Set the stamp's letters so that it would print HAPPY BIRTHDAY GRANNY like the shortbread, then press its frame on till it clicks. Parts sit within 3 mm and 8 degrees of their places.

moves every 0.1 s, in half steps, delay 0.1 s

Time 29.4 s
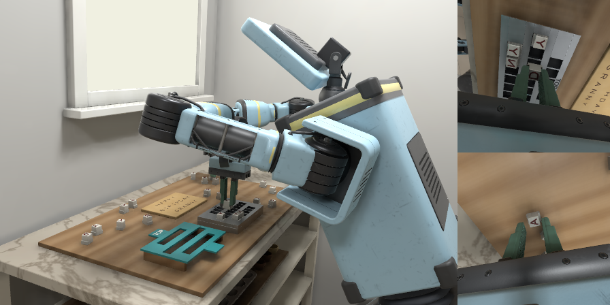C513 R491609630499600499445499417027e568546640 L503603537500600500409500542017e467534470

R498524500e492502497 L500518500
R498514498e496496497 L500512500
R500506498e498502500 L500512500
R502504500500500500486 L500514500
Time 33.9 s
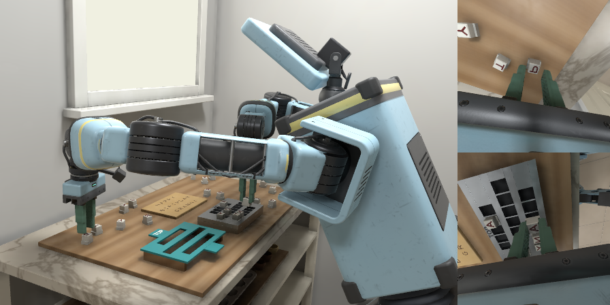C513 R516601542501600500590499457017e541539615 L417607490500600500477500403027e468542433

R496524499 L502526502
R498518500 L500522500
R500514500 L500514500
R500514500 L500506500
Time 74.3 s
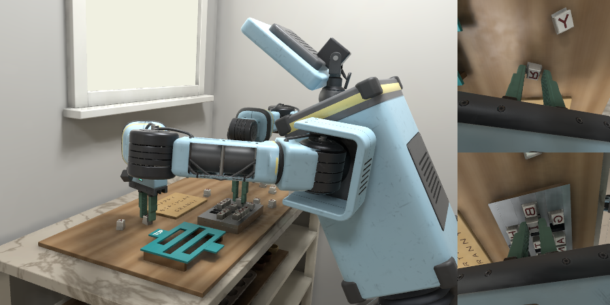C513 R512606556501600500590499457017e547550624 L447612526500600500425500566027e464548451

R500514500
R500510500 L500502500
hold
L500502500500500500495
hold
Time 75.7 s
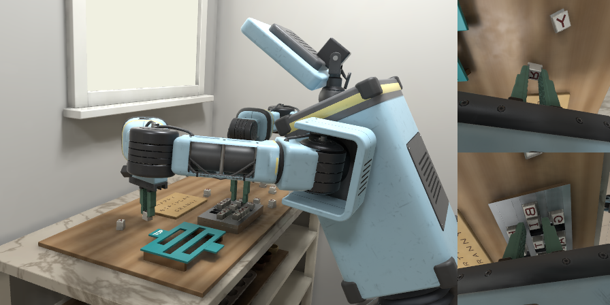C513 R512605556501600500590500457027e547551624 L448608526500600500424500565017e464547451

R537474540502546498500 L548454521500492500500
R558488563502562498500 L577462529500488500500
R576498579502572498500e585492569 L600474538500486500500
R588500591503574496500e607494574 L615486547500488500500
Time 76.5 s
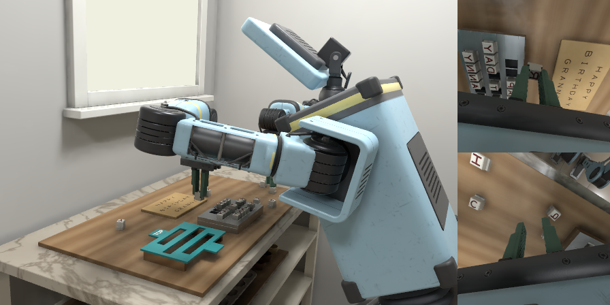C513 R540600587505600500519499402027e581547646 L485598541500600500415500552017e465538465

R579520586499570494500 L605504541500486498500e517492577
R578526566501566496500 L588512535500488498500e518498569
R559524541500552498500 L561516523500490498500
R533518525500534498500 L536516513
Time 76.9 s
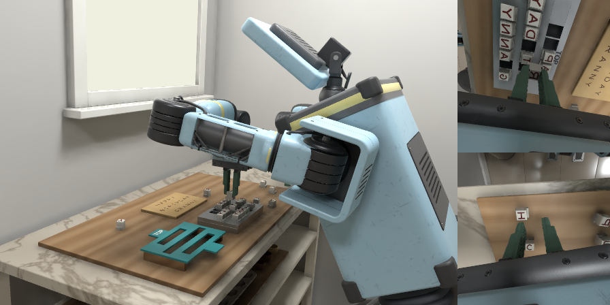C513 R557605604507600496469498405027e612550651 L507600550500600500410500544017e469536482

R512510512500516498500 L515512506500498500500
R501504506
hold
R500500500
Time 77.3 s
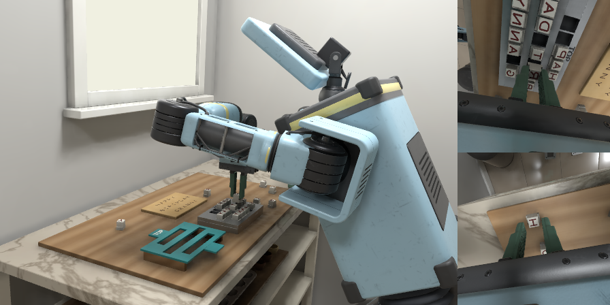C513 R560607606507600495458498409027e621551651 L510601551500600500409500542017e470537486

hold
R500512500500502500500 L500508500
R500526500500504500500 L502520500
R500528500 L502524500
R500520502 L500518500
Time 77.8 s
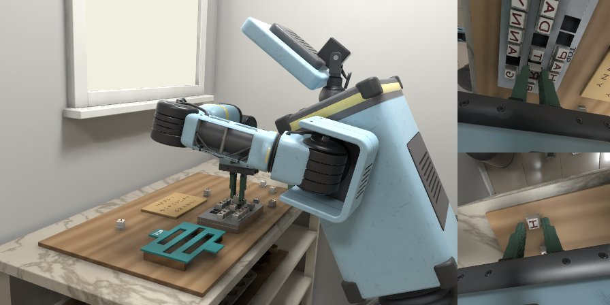C513 R560609606507600495457498410027e621552651 L510603552500600500409500542017e470538486

R500510500 L500514500
R500506500500500500486 L500512500
L500512500
L500514502
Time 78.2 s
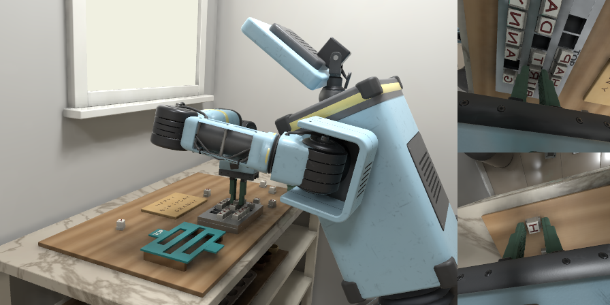C513 R560612606507600495457498410023e621553651 L510607551500600500409500542017e470541487

L500510500
L500504500
R500500500500500500495
hold
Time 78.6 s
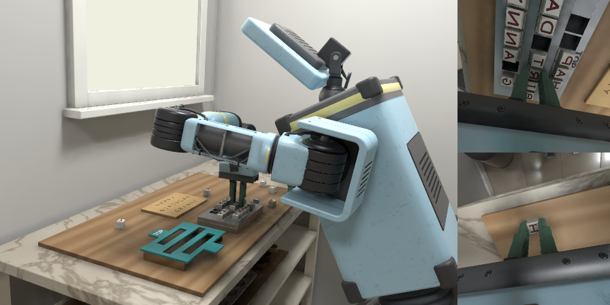C513 R560612606507600495457498410017e621553651 L510608552500600500409500542017e470542487

L500502500500500500510
hold
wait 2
R500498500 L500498500
R500484500 L500486500
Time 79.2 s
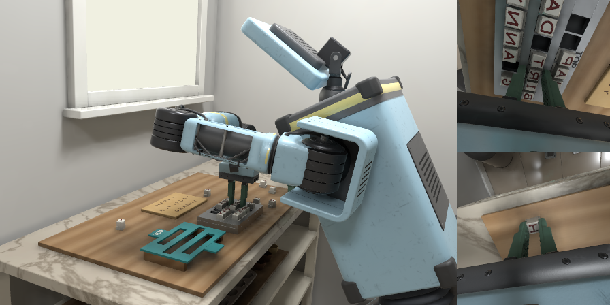C513 R560612607507600495457498410017e621553651 L510609552500600500409500542027e470542487

R500466498 L498472500500498500500
R493454493500490500500 L491464495500488500500
R484450484500478500500 L477464489500474500500
R459454464500462500500e421474505 L450474479500452500500e486480456
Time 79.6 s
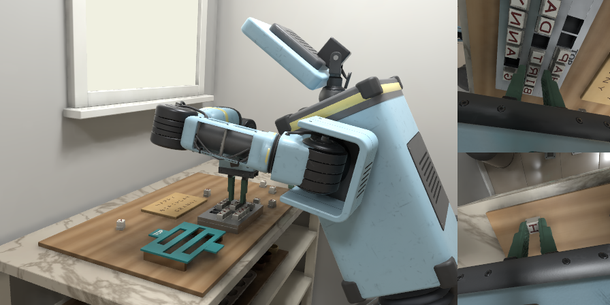C513 R559605605507600495462498408017e617550651 L509603551500600500407500536027e469538484

R431462444502446500500 L422488467500432500500e481488433
R423476418502438498500 L396498453500424500500e482492415
R426490399500438498500 L381502445500422500500
R424498392500438500500 L377500444500422500500
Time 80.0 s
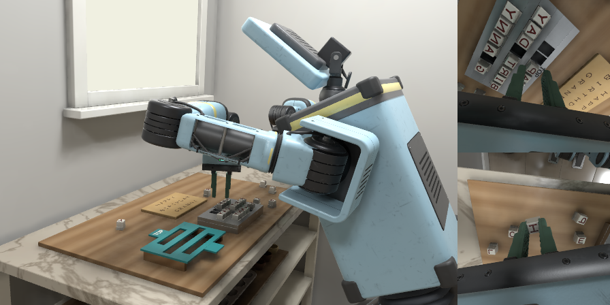C513 R547598594509600499495499400017e595546650 L494600544500600500400500495027e467536472

R420500394500436502500 L375500442500422500500
R414500397500436502500 L375500444500422500500e498506427
R412500397500438502500 L375502444500424500500e502500444
R412500397500438502500e386492403 L375506444500424500500
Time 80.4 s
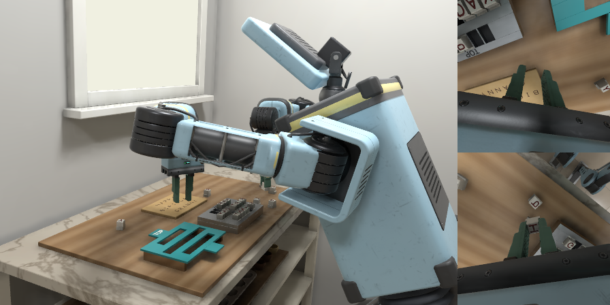C513 R528598568508600504546500411017e555545632 L464600530500600500425501434027e465538451

R411502399500436502500 L377510444500422500500
R420506410500438502500 L390520450498424502500
R434514426500442502500 L409528459498430502500
R453516449500456502500 L437526473500446502500
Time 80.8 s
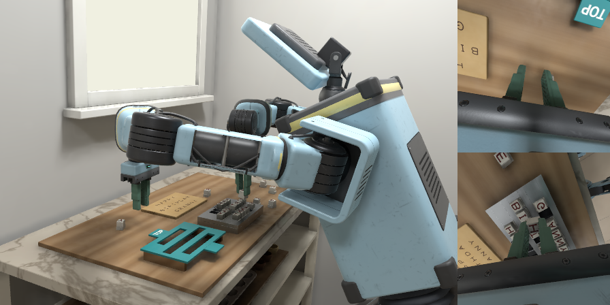C513 R511598547506600507581500441017e538546611 L439604518501600500472500404027e465541446

R472516470500472502500 L462520483500466502500
R488510488498486502500 L483510492500484500500
R496504497
R500500502500500500500 L500500502
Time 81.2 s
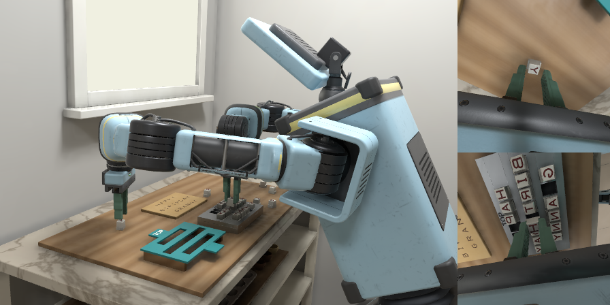C513 R505601541503600508590500457017e535547607 L432607514500600500494500400027e465543446

R500500502 L500500502500500502500
L500500500
hold
R500502500
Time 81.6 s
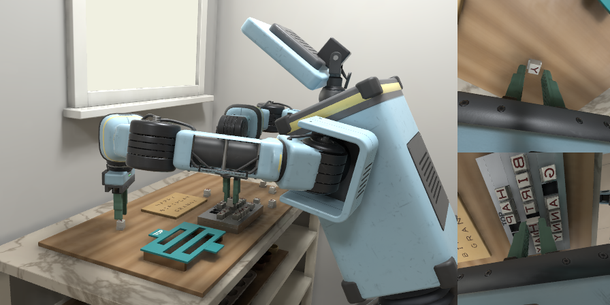C513 R505601541503600508590500457017e535547607 L431607514500600500495500400027e465543446

R500510500 L500510500
R500520502 L498524498
R500522502 L498526498
R500518502 L500520500
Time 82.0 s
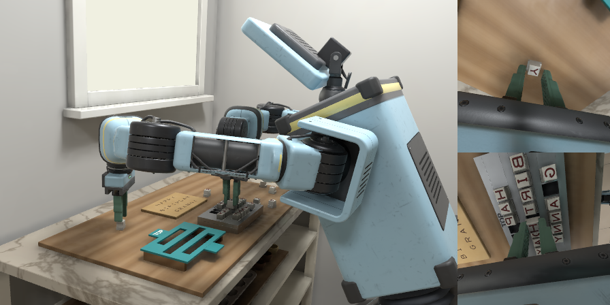C513 R505603541503600508590500457017e535548607 L431610514500600500495500400027e465544446

R500514500 L500512500
R500512500 L500506500500500500486e500496502
R500514500e500500500
R500514500
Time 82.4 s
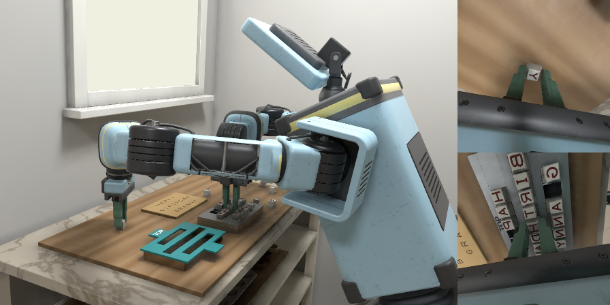C513 R505607541504600508590500457017e535550607 L431613514500600500495500400019e465545446

R500508500
R500504500
L500500500500500500495
hold
R500504500500500500510
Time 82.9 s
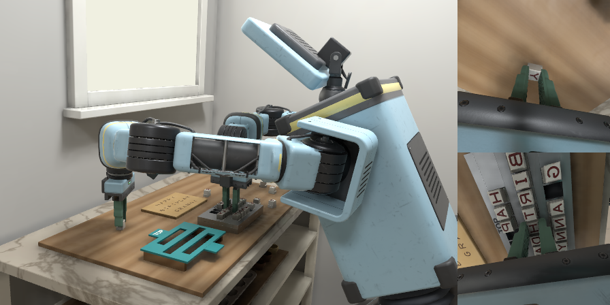C513 R505608541503600508590500457017e535550607 L431612514500600500495500400017e465544446

hold
hold
R500488500 L500484500
R500472500500502500500 L500466500
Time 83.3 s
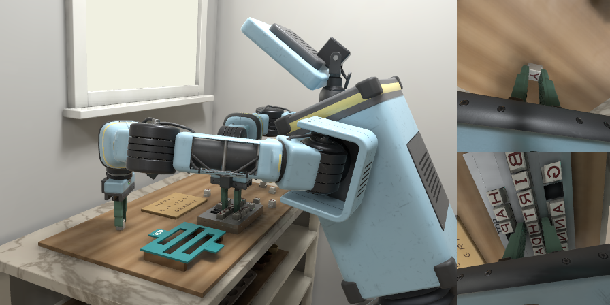C513 R505609541504600508590500457027e535551607 L431612514500600500495500400017e465544446

R497462508500512500500 L510452503500514500500
R494464517500524500500 L521450509500532500500
R486474538498542502500 L548454519500558500500
R477488561498560502500e513500522 L575460529500578500500e504476501
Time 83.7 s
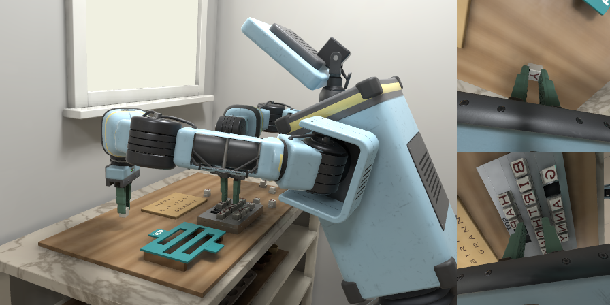C513 R503601545504600506581500442027e537547610 L436601516500600500471500404017e466540445

R470496583498568502500e533498551 L598474536500590500500e499478508
R466498594497570504500e541494554 L611490542498592500500e501490518
R464498600497570506500 L619498543500592500500e498494528
R462502600497570506500 L621502543500592498500
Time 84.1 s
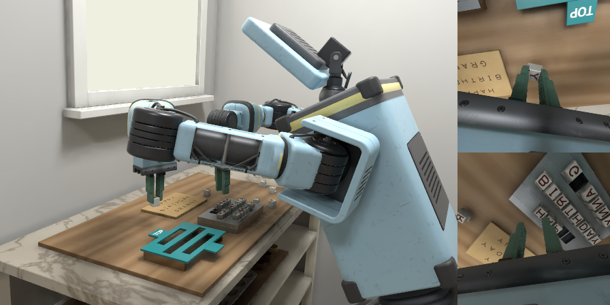C513 R497600562505600503547500412027e543546618 L456598524499600500423499437017e466537447

R464508600499568504500 L619502543500592498500
R462510598501568504500 L619498545500592498500
R467520588501568504500e523504523 L606506539500588498500e498494560
R472526573501564504500 L589512531500584500500
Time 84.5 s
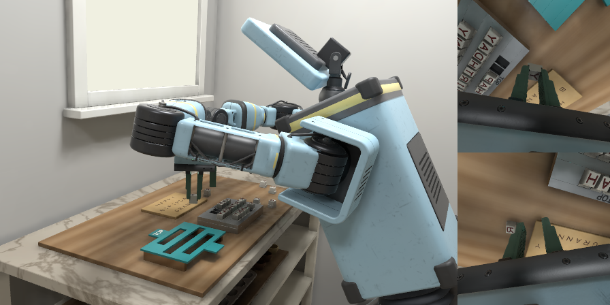C513 R489602583502600500498500400027e550548627 L481598534500600500400500500017e465537457

R481524552501548504500 L562514521500564500500
R488520531502530502500 L536518513500540500500
R494512513500516502500 L515512506500520498500
hold
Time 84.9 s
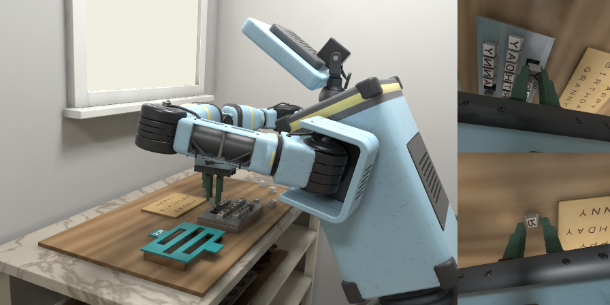C513 R485607593500600500465500406027e553551630 L493601538500600500409500542017e465538467

hold
hold
hold
R499512504 L500512502
R499524506 L500522502
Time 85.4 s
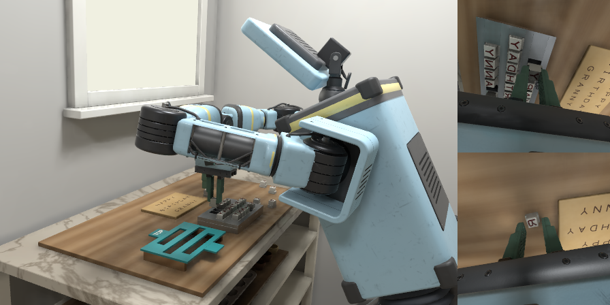C513 R485607593500600500465500406027e553551630 L493601538501600500409501542017e465538466

R499526504 L500522502
R500518500 L500516500
R500510500 L500514498
R500504500502500500486 L500514498
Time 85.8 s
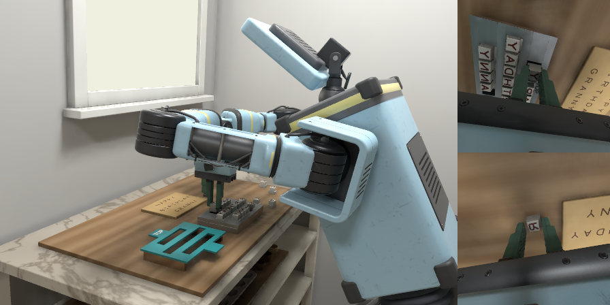C513 R485612594500600500465500406027e553554630 L493606538501600500409501542017e465541467

L500514500
L500512500
L500508500
hold
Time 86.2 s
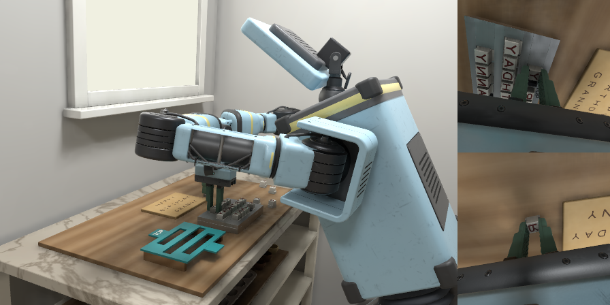C513 R485612594500600501465501406017e553553630 L493608538500600500409501542017e465543467

R500500500498500500495
hold
R500500500500500500500
hold
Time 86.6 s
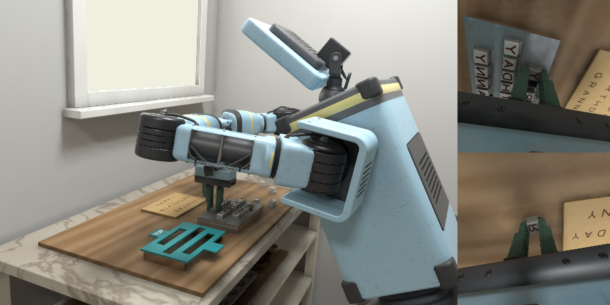C513 R485612594500600500465500406017e553554630 L493609538500600500409500542017e465543467

hold
L500502500500500500510
hold
hold
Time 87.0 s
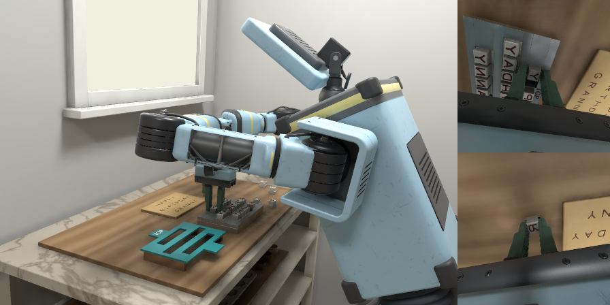C513 R485612594500600500465500406017e553554630 L493609538500600500409500542027e465543467

hold
R500490500 L500490500
R500472500 L500476500
R503456496500492500500 L496466497500492500500e503474494
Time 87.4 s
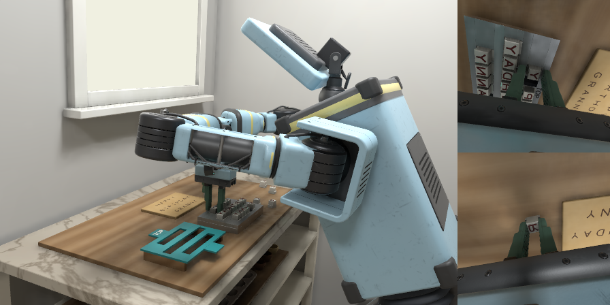C513 R485609594500600500465500406017e553552630 L493607538500600500409500542027e465542467

R508450487500480500500 L492462489500480500500
R520452471500464498500 L479470475500460500530
R535460450500446498500e500478500 L466486455500442500500
R548472430500434500500e498480498 L452494439500430500500
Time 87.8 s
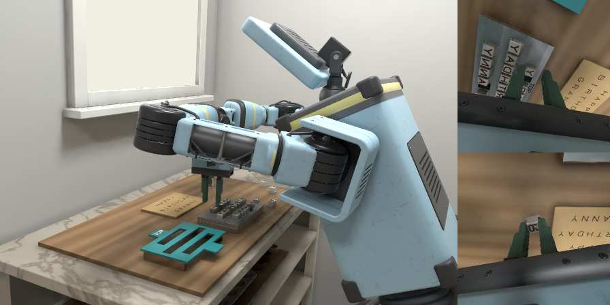C513 R488600589500600500485500401017e553548630 L490601534500600500402500521035e465538463

R558486417500430500500e498490498 L442498427500426500500
R561496410498430498500e488496488 L438498423500426500500
R564502408498430498500e482498483 L437502418498426500500
R562500408500430498500 L437500418498426500500
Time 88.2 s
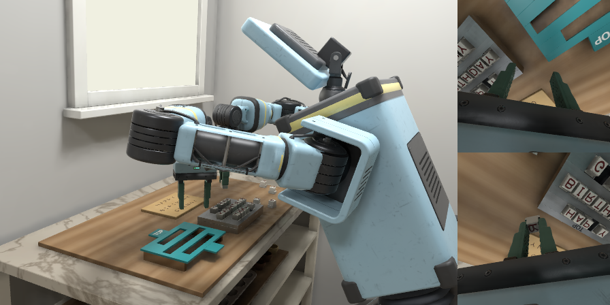C513 R502598569500600500542500409017e551545628 L476600516500600500408500461057e467538439

R563500410500430500500 L437500420498426500500
R558504415498432498500 L442506427500428500500
R549510428498434498500 L450518438500432500500e522510443
R536514447498446500500 L462524454498442500500
